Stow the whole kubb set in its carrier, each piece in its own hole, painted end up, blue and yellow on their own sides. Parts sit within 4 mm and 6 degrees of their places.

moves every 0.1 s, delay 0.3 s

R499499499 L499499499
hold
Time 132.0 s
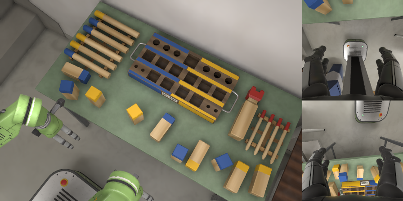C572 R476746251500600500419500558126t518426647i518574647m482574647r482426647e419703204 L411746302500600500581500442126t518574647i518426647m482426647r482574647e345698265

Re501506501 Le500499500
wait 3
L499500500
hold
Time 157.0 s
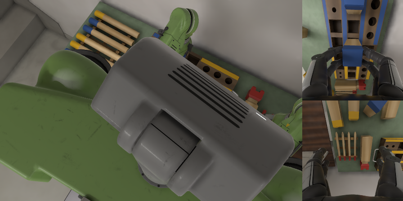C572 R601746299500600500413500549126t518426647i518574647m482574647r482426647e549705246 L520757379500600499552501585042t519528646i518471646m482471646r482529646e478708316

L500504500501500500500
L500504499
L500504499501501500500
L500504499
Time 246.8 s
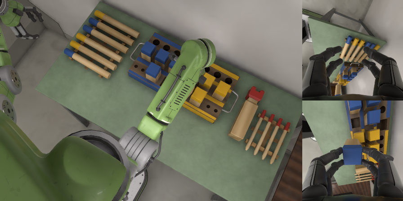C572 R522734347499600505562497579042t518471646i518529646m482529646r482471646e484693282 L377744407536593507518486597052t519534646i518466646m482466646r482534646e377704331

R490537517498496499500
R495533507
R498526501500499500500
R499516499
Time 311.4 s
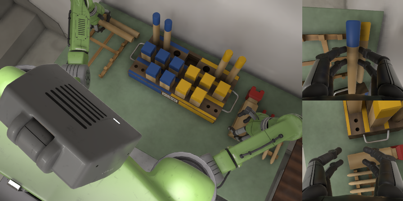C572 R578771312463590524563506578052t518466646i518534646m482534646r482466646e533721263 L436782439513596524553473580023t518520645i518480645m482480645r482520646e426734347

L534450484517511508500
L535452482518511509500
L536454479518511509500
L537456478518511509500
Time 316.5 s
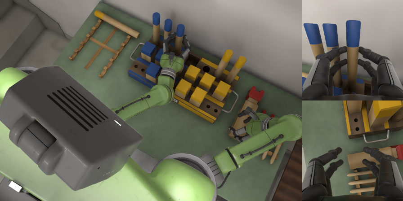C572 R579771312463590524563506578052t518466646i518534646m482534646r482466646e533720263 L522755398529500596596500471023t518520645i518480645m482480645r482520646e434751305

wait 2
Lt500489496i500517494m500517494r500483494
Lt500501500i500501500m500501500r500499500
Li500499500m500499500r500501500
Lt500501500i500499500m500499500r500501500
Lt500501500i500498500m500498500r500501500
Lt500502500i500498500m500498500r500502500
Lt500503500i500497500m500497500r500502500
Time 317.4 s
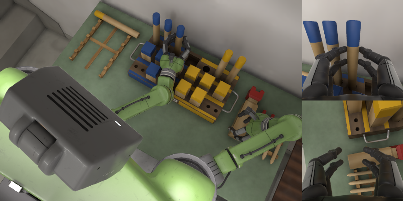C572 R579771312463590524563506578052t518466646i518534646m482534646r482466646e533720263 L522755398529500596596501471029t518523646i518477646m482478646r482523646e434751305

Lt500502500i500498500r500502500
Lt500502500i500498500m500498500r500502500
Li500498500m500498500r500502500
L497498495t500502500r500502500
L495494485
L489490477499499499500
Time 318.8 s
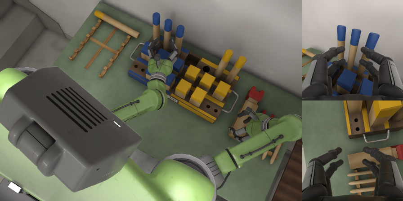C572 R579771312463590524563506578052t518466646i518534646m482534646r482466646e533720263 L502749392512521597598483492038t518527646i518473646m482474646r482527646e426750301

L456507538477482488500
L458510541477483488500
L461511543477485487500
L462514544477486487500
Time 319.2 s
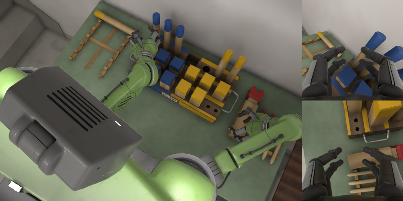C572 R579771312463590524563506578052t518466646i518534646m482534646r482466646e533720263 L486751404497546589593469520038t518527646i518473646m482474646r482527646e430748305

L461516543478487487500
L460518542478488487500
L460520540477489487500
L460521537477490487500
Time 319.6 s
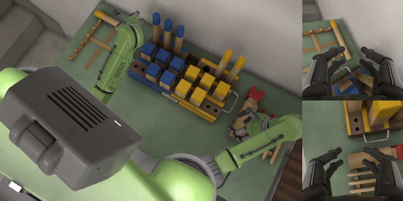C572 R579771312463590524563506577052t518466646i518534646m482534646r482466646e533720263 L469757421490574567579465550038t518527646i518473646m482474646r482527646e437744321

L460522534478491487500
L464524529481492488500
L471527522485494491500
L482527513490496494500
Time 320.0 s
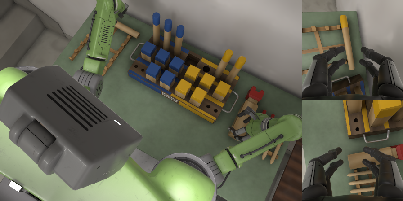C572 R579771312463590524563506577052t518466646i518534646m482534646r482466646e533720263 L451768439499594534561474575038t518527646i518473646m482474646r482527646e434731350

L493524506
L500517502
L502509499
hold
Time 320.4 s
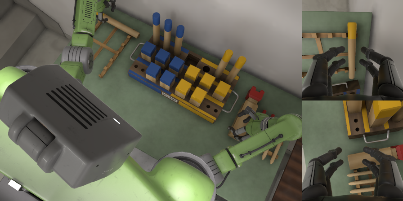C572 R578771312463590524563506577052t518466646i518534646m482534646r482466646e533720263 L441779448509599514552483584038t518527646i518473646m482474646r482527646e429724362

hold
L500499500
L500503500
L501510500
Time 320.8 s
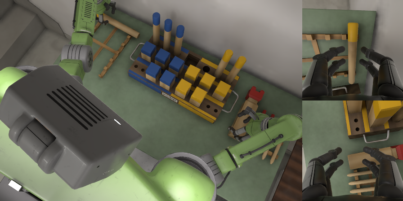C572 R579771312463590524563506578052t518466646i518534646m482534646r482466646e533720263 L441782448509599515552483583038t518527646i518473646m482474646r482527646e429724362

L502517501
L502520501
L501518501
L501514501
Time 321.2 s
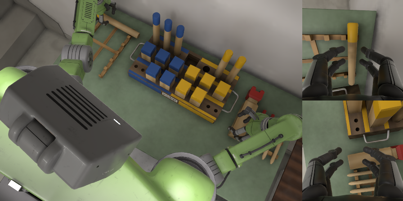C572 R578771312463590524563506578052t518466646i518534646m482534646r482466646e533720263 L441784448509598515552483583038t518527646i518473646m482474646r482527646e429724362

L500508500
L500503499
hold
hold
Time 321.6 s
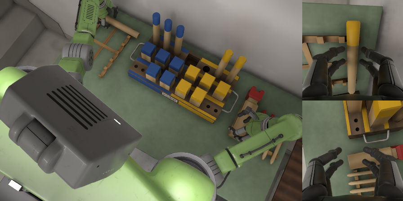C572 R579771312463590524563506578052t518466646i518534646m482534646r482466646e533720263 L442793449509599514553483583038t518527646i518473646m482474646r482527646e430724363

hold
hold
hold
L500499498
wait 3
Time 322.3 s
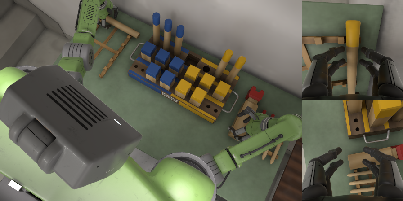C572 R579771312463590524563506578052t518466646i518534646m482534646r482466646e533720263 L442793449509598515553483583038t518527646i518473646m482474646r482527646e430724363

Lt500496500i500504500m500504500r500495500
Lt500490500i500510500m500510500r500489500
Lt500497500i500501500m500501500r500499500
Lt500495498i500509497m500509497r500491497
Lt500487495i500521492m500521492r500479492
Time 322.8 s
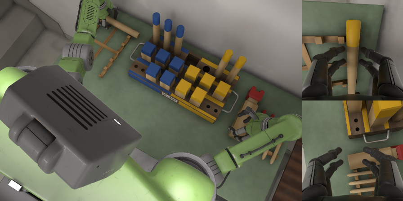C572 R579771312463590524563506578052t518466646i518534646m482534646r482466646e533720263 L442793449509598515553483583033t518525646i518475646m482476646r482524646e430724363

Lt500479491i500532485m500532485r500468485
L500493499t500479491r500468485
L500484499
L502473499501500500500i500529486
L505464498503501500500
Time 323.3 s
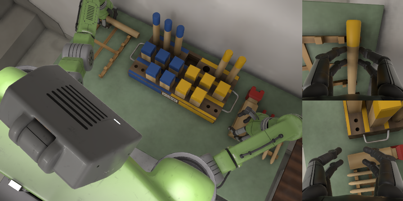C572 R579771312463590524563506578052t518466646i518534646m482534646r482466646e533720263 L442793449509598515552483583024t518520645i518480645m482480645r482520646e430724363

L513457498507502502500
L524453498513503504500
L534452496519503504500
L540453494522504505500
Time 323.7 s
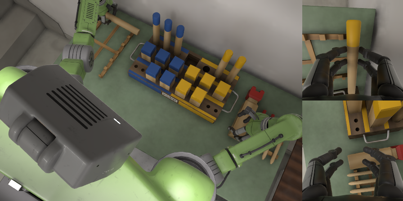C572 R578771312463590524563506578052t518466646i518534646m482534646r482466646e533720263 L443781449509598518553480582024t518520645i518480645m482480645r482520646e431725360

L542454491524506506500
L543455489525507506500
L542457485524507505500
L542459483524508505500
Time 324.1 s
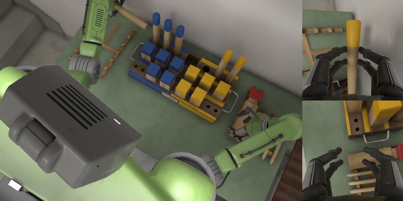C572 R579771312463590524563506578052t518466646i518534646m482534646r482466646e533720263 L455764449504591540558465573024t518520645i518480645m482480645r482520646e436730351

L542461480523510506500
L543462478522512506500
L543464476522514506500
L543467474521515507500
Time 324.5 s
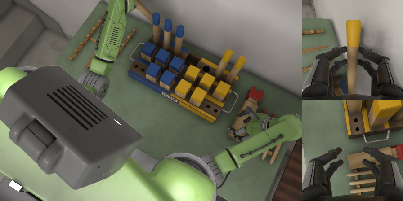C572 R579771312463590524563506578052t518466646i518534646m482534646r482466646e533720263 L473746444503572569568448551024t518520645i518480645m482480645r482520646e442736339

L544471472520515507500
L546474471519515508500
L547480469518516508500
L547486466518517508500
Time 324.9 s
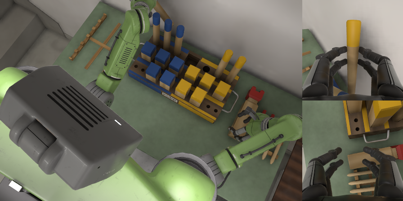C572 R579771312463590524563506578052t518466646i518534646m482534646r482466646e533720263 L494728434513545588582445516024t518520645i518480645m482480645r482520646e445741326

L546491463517517508500
L544497460516517508500
L543501457516517508500
L541506455515517508500
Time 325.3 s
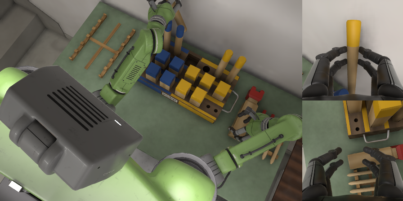C572 R579771312463590524563506578052t518466646i518534646m482534646r482466646e533720263 L515720420530524592588456483024t518520645i518480645m482480645r482520646e445744318

L539512455514517508500
L537517455514517508500
L534523456513517508500
L530526459512516508500
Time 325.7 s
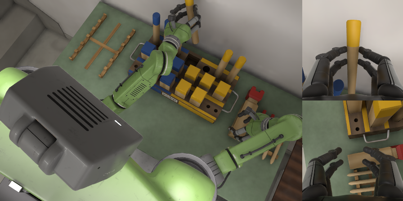C572 R579771312463590524563506578052t518466646i518534646m482534646r482466646e533720263 L534721402549509587585474454024t518520645i518480645m482480645r482520646e442747311

L525530465509514506500
L518531474507511504500
L510529484504507503500
L504524493
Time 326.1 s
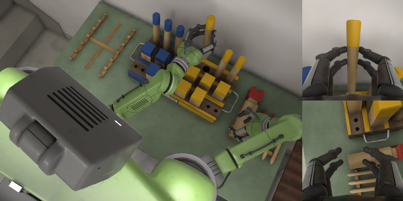C572 R579771312463590524563506578052t518466646i518534646m482534646r482466646e533720263 L549730384567501574574494433024t518520645i518480645m482480645r482520646e439749307

L500516499
L498507500
L498501500
hold
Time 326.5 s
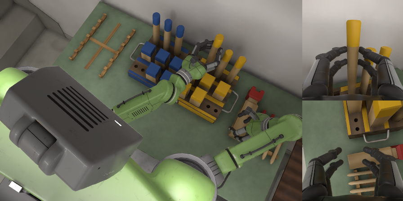C572 R579771312463590524563506578052t518466646i518534646m482534646r482466646e533720263 L554741378573500569569500427024t518520645i518480645m482480645r482520646e437751306

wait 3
L498499501
hold
hold
L498499500
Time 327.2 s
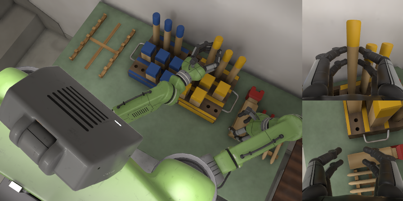C572 R579771312463590524563506578052t518466646i518534646m482534646r482466646e533720263 L554742378573500569569500427024t518520645i518480645m482480645r482520646e437751306

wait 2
L498501499
L498503500
L498503500
L499503500500500499500
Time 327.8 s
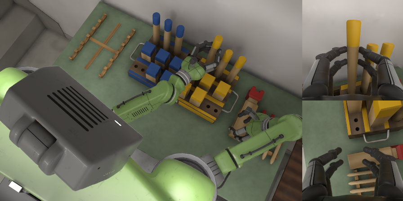C572 R579771312463590524563506578052t518466646i518534646m482534646r482466646e533720263 L553742379573500569569500427024t518520645i518480645m482480645r482520646e437751306

L499504500
L499505500
L498506500
L498506499
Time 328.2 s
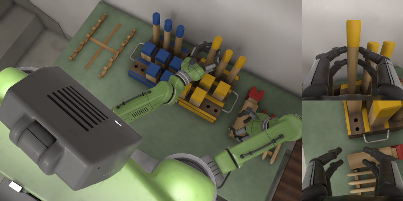C572 R579771312463590524563506578052t518466646i518534646m482534646r482466646e533720263 L553744379573500569569499427024t518520645i518480645m482480645r482520646e437751306

L498508499
L499510499
L499512500
L499512500
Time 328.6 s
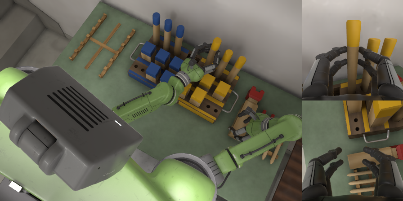C572 R579771312463590524563506578052t518466646i518534646m482534646r482466646e533720263 L553747379573500569569499427023t518520645i518480645m482480645r482520646e436751306

L498512500
L498511499
L499508499
L499505499
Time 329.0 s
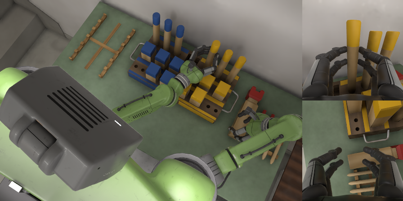C572 R579771312463590524563506578052t518466646i518534646m482534646r482466646e533720263 L553752379573500569569499427023t518520645i518480645m482480645r482520646e436752306

hold
hold
Rt500497500i500503500m500503500r500496500 L498500500t500484494i500523491m500523491r500476490
Rt500492500i500508500m500508500r500492500 Lt500495499i500508498m500508498r500491498
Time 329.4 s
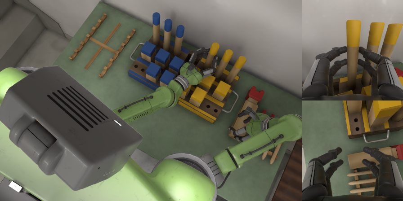C572 R579771312463590524563506578052t518466646i518534646m482534646r482466646e533720263 L553755379573500569569499427024t518520645i518480645m482480645r482520646e436752306

Lt500501500i500499500m500499500r500501500
Lt500501500m500499500
L499500500t500501500i500499500m500499500r500501500
Lt500502500i500498500m500498500r500501500
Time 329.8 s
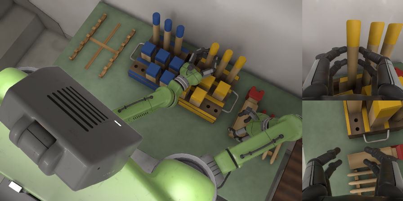C572 R579771312463590524563506578064t518460646i518540646m482540646r482460646e533720263 L553756379573500569569499427026t518521646i518479646m482479646r482521646e436752306

Lr500502500
hold
Li500498500m500498500r500502500
hold
R499499500499501500500 L497498498
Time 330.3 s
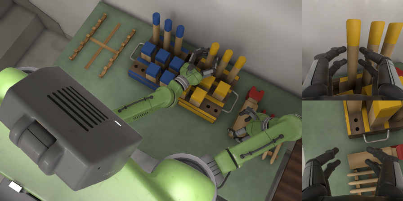C572 R579771312463590524563506578067t518458646i518542646m482541646r482459646e533720263 L553756379573500569569499427031t518524646i518477646m482477646r482524646e436752306

R502499504496505500500 L491496493r500501500
R506499508493509499500 L484493487t500501500
R511499512488514499500 L474490483499498499500i500499500m500499500r500501500
R513498516485519498500 L465489484496496499500t500502500r500501500
R516498520482524497500 L455491492490492498500i500498500m500498500r500501500
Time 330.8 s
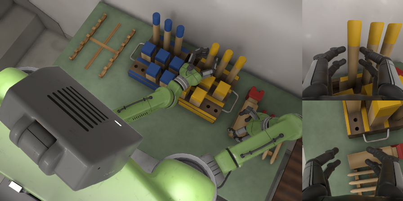C572 R579771312463590523565508576067t518458646i518542646m482541646r482459646e534720263 L552755378573500569569499427033t518524646i518475646m482475646r482525646e435752305

R518498522479528496500 L448494502485488496500t500501501i500499501m500499501
R519497524478530495500 L445497510483484496500t500501501i500499501
R518496524478531494500 L444500515481483496500
R516495524478531493500e520483534 L445502518480482496500
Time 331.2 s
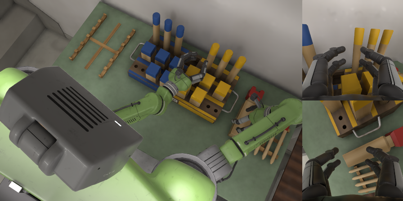C572 R585771319469594512582520553067t518458646i518542646m482541646r482459646e539717270 L538752372569504572573494431036t518526646i518474646m482474646r482526646e423752300

R515495522478531491500e519484536 L445503519480481496500e493495495
R513495520479531490500e517487535 L446505519479481496500e495498492
R510497518481529490500e516491533 L446506519479481496500
R506505513484525491500e513498527 L446507519480481496500e502499496
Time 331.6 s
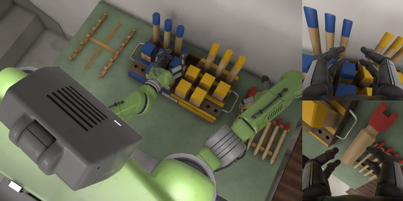C572 R594770329478597489597522499067t518458646i518542646m482541646r482459646e551707288 L512752379550525583586471457038t518527647i518473647m482473647r482527646e411750295

R503515508487520492500 L446509519480481496500e507496494
R500521502493512495500 L446511519480480496500m500499500e511497495
R499520499 L446512518481480495500e514497499
R498514497 L445514516481480495500e516500501
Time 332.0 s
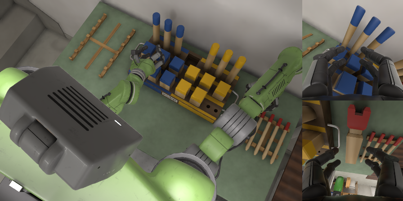C572 R598771336482594471590505457067t518458646i518542646m482541646r482459646e557704300 L490756386530547583590458491038t518527647i518473647m482474647r482527646e411749290

L445514515481481495500
L444515514482481494500
L443516512482481494500
L442516511483482494500
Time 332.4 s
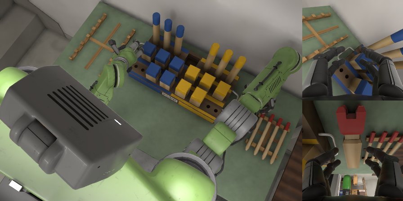C572 R598778336482593469587500451067t518458646i518542646m482541646r482459646e557707300 L467762393514567573584454527038t518527647i518473647m482473647r482527646e417748290

L444515510484482493500
L448513507486484493500
L454512505488486494500
L461510504490489496500
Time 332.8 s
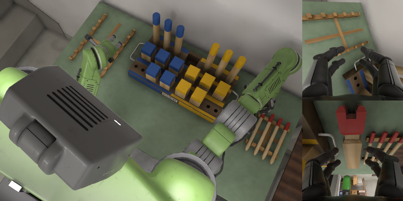C572 R598778336483593469587500451067t518458646i518542646m482541646r482459646e556707300 L447768397505581558572456554038t518527647i518473647m482473647r482527646e422748293

L470508503492491496500
L482504502
hold
L499499499500499501500
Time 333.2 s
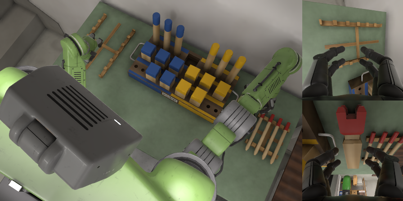C572 R598778336483593469587500451067t518458646i518542646m482541646r482459646e556707300 L428774399504590544555461574038t518527647i518473647m482473647r482527646e424747300

hold
hold
hold
hold
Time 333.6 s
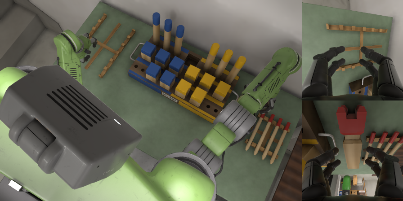C572 R598778336483593469587500451067t518458646i518542646m482541646r482459646e556707300 L424775399504591541551463578038t518527647i518473647m482473647r482527646e424747302

hold
L500500499
hold
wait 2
R499505498
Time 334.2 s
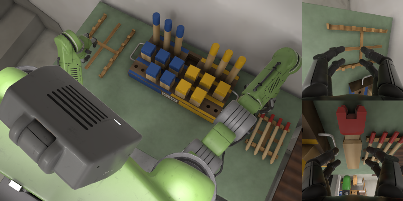C572 R598778336483593469587500451067t518458646i518542646m482541646r482459646e556707300 L424775399503591541551463578038t518527647i518473647m482473647r482527646e424747302

R498512497
R498517496
R498518496499500500500
R498518497
R498516497
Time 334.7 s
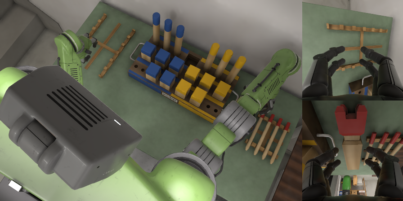C572 R598780335482593469587500451067t518458646i518542646m482541646r482459646e556708300 L424775399503591541551463578038t518527647i518473647m482473647r482527646e424747302

R498512498501500499500
R499508498
R499504498
hold
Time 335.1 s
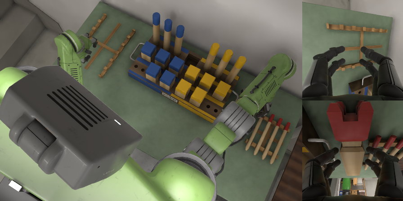C572 R598788334482593468587500451067t518458646i518542646m482541646r482459646e557711300 L424775399503591541551463578038t518527647i518473647m482473647r482527646e424747302

R499499499
hold
hold
hold
